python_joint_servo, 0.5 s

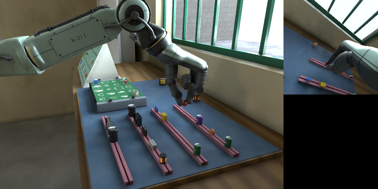R joints 5 26 84 4 -68 -4, 768 -22 75, 8 1 -100, 100 0 8, 0, tips 19 43 149, 22 68 151, 8 53 78, -13 51 69. Torso joints 696. Base. Camera 551 -527 291, 18 92 -35, 98 -19 -2
arm.servo_j([0.079, 0.461, 1.459, 0.063, -1.195, -0.077])
arm.gripper.move(0.000)
arm.move_thumb(0.019, 0.043, 0.149)
arm.move_index(0.022, 0.068, 0.151)
arm.move_middle(0.008, 0.053, 0.078)
arm.move_ring(-0.013, 0.051, 0.069)
torso.move(0.696)
base.move(0.000, 0.000, 0.000)

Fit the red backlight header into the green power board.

arm.servo_j([-0.029, 0.225, 1.866, -0.010, -1.362, 0.036])
arm.move_thumb(0.020, 0.052, 0.147)
arm.move_index(0.023, 0.058, 0.148)
